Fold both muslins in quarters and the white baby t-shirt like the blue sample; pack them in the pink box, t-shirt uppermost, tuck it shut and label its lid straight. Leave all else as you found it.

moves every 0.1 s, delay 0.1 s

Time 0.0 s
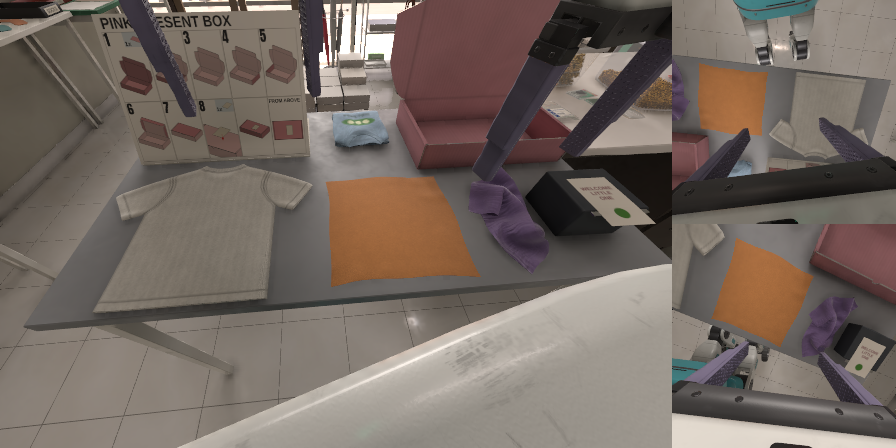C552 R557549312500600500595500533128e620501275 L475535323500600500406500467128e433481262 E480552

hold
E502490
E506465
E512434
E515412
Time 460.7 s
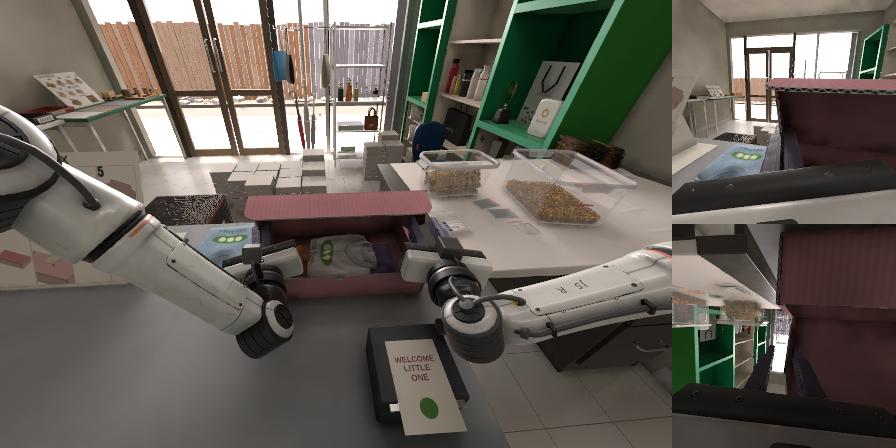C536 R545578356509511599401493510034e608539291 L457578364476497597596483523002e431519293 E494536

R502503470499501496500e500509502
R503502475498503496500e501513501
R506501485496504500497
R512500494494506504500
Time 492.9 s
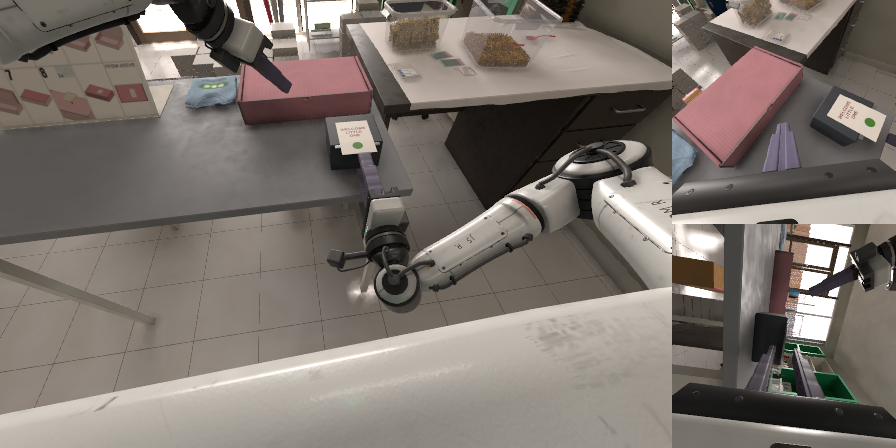C556 R513588348488500599500400500031e585560307 L472572391541577549576500435000e412521290 E490556

R499500509e507505496
R499501512500500499496e506503497
R498500513
R498500513500499500496
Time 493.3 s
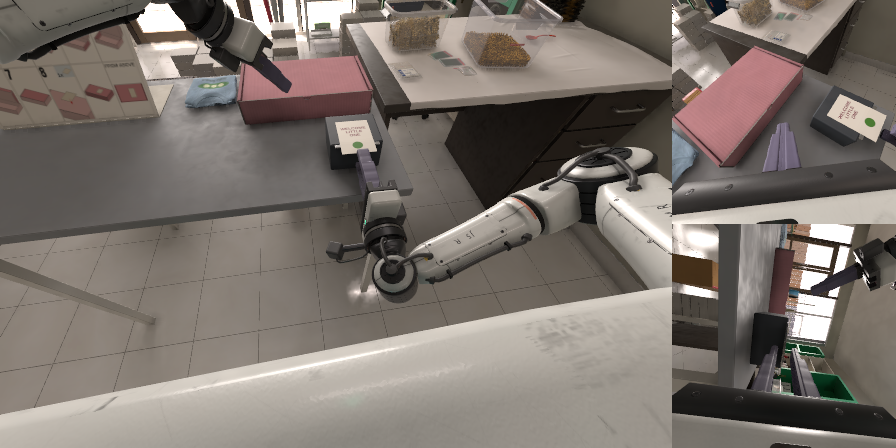C556 R512588353488500599499400500023e587561306 L472572391541577549576500435000e412521290 E490556

R498500513
R498500512500500500497
R499499509
R499499506
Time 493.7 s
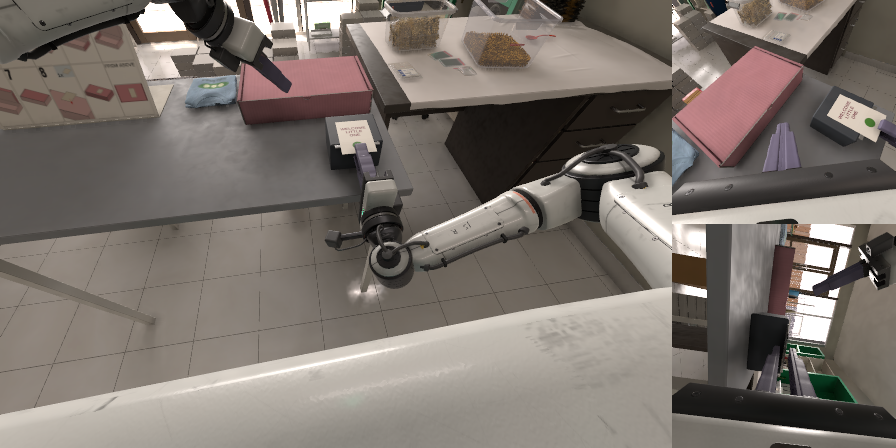C556 R511588358488500599500400499016e588560306 L472572391541577549576500435000e412521290 E490556

R500500503
hold
hold
R500500500500500500496
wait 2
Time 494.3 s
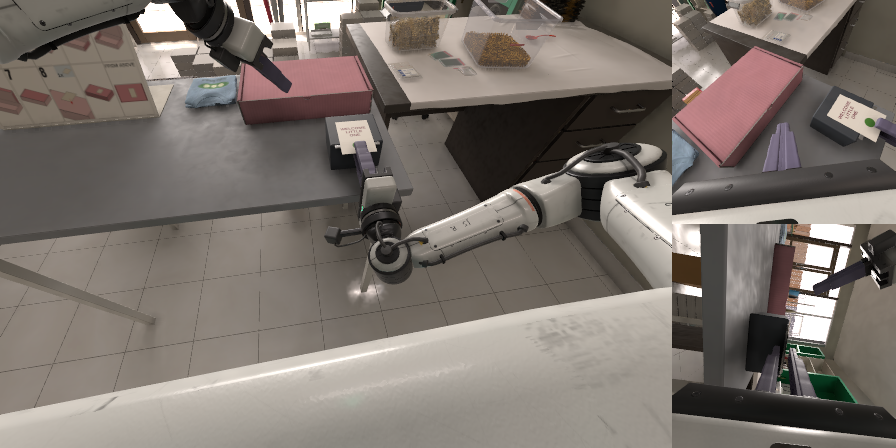C556 R511588359488500599500400500016e588560306 L472572391541577549576500435000e412521290 E490556

hold
R500500500500500500497
hold
R500500500500500500497
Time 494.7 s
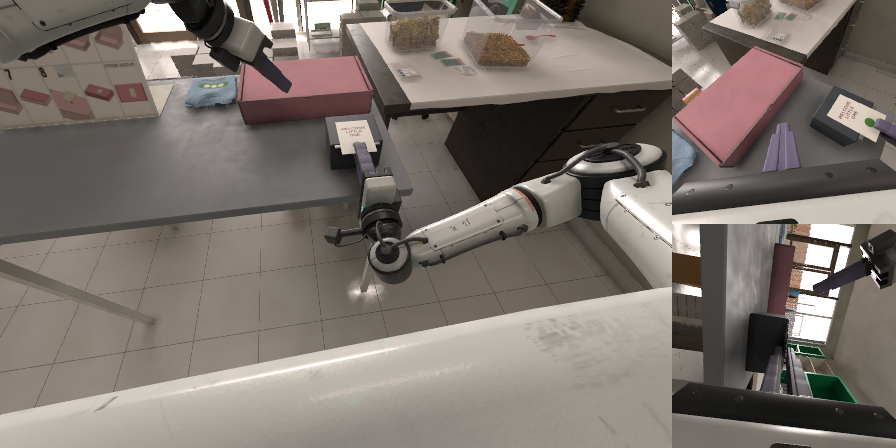C556 R511588359488500599500400500009e588560306 L472572391541577549576500435000e412521290 E490556

hold
R500501500500500500497
hold
hold
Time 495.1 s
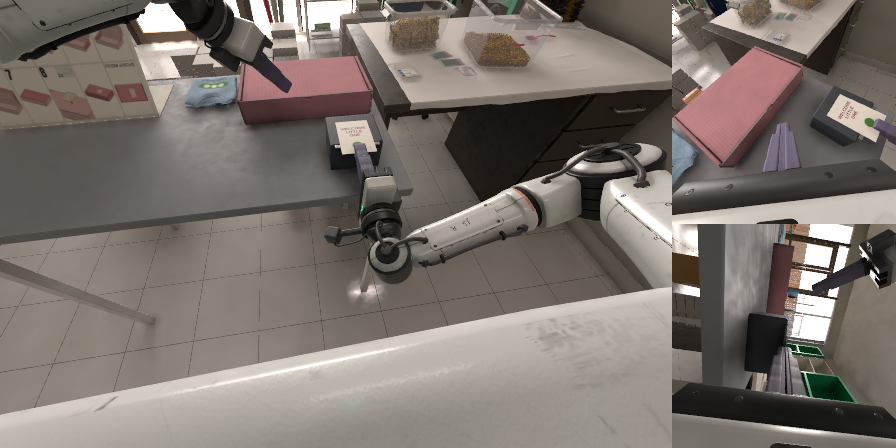C556 R511588359488499599500400499000e588560306 L472572391541577549576500435000e412521291 E490556

hold
R500501499
hold
R500499498498500499500
R500497497497500499500
R500496495497500500500
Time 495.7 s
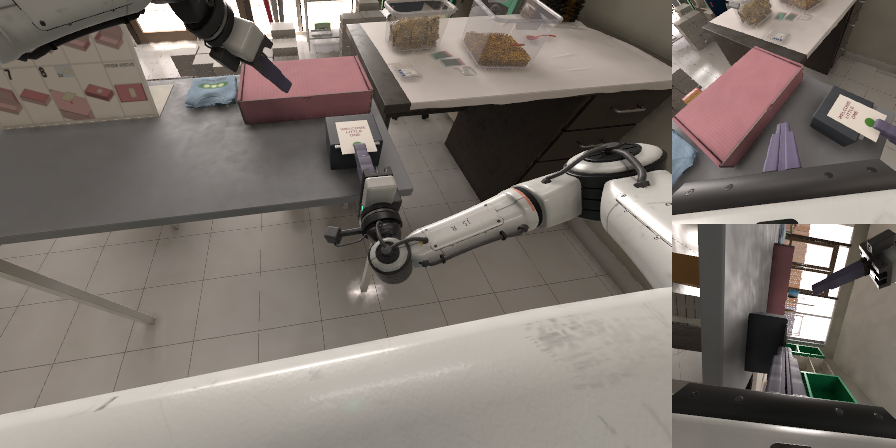C556 R511587359488501599499400501000e588559306 L472572391541577549576500435000e412521290 E490556

R500495496497500500500
R500495498
R500496498498500500500
R501495497
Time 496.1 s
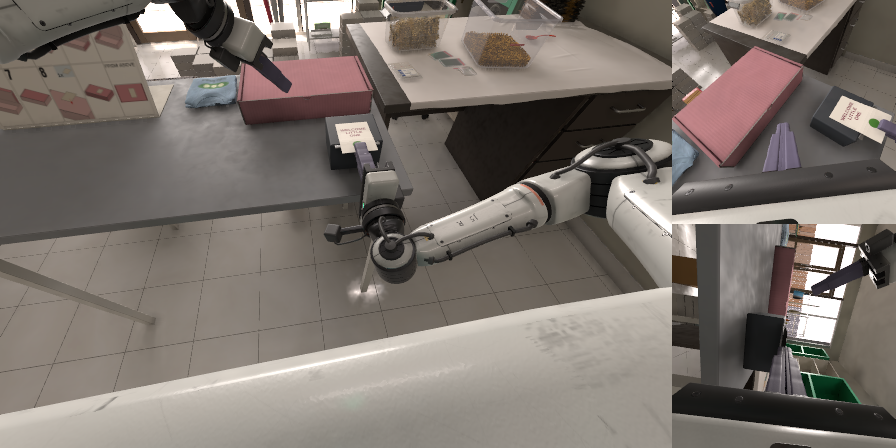C556 R511586357488504599499400504000e589558306 L472572391541577549576500435000e412521290 E490556

R501495497499500499500
R500495498499500499500
R500495498499500500500
R501495498498500500500e499493502
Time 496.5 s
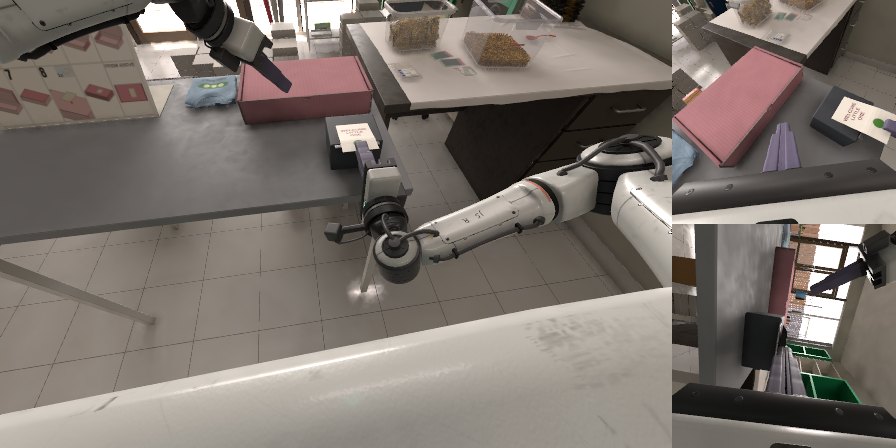C556 R511583356488507599499400506000e590557306 L472572391541577549576500435000e412521290 E490556

R501496498e500493502
R500496498499500500500
R500497499
R500498500499500500500
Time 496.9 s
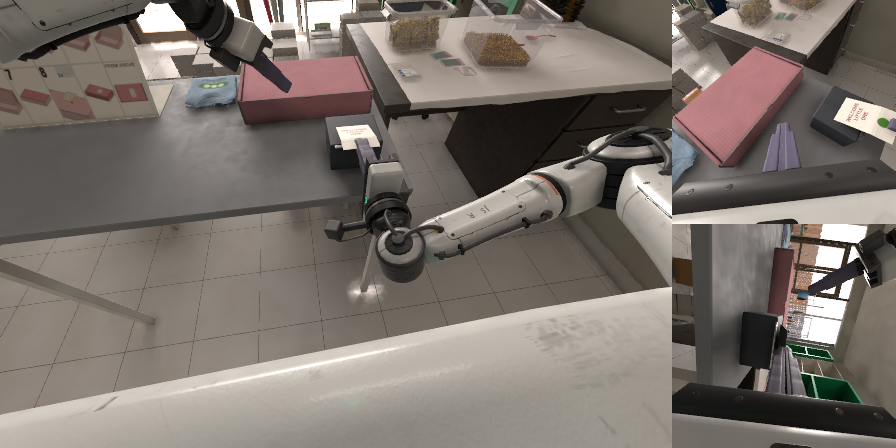C556 R512582355488509599499400509000e590555307 L472572391541577549576500435000e412521290 E490556

R500499500
hold
hold
R500497499
